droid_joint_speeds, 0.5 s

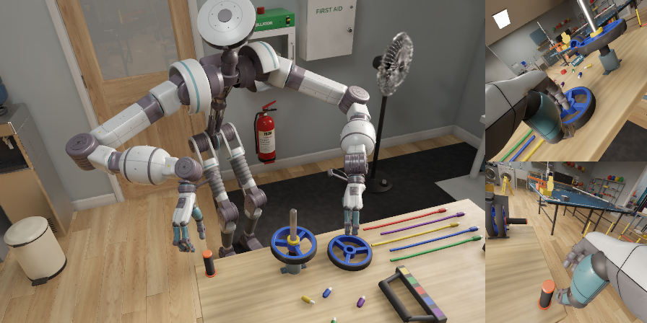R joints 25 76 -13 131 24 -84 112, 595 -480 916, 32 6 -94, 48 -87 11, 51, tips 21 22 153, 30 94 154, 5 94 154. L joints 87 43 -81 94 56 -26 14, 810 55 820, 23 -22 -95, -67 67 -32, 33, tips 22 -32 153, 30 -85 154, 6 -85 154. Torso joints 449. Base. Camera 1427 -756 1774, -72 43 -54, 55 83 -8

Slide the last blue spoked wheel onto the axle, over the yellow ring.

[0.00, -0.01, -0.01, -0.01, 0.00, 0.00, 0.00, 0.57, 0.000, 0.000, 0.000, 0.000, 0.000, 0.000, 0.000, 0.000, 0.000, -0.04, -0.06, -0.05, -0.11, -0.03, 0.09, -0.01, 0.71, 0.000, 0.000, 0.000, 0.000, 0.000, 0.000, 0.000, 0.000, 0.000, 0.002, 0.000, 0.000, 0.000]
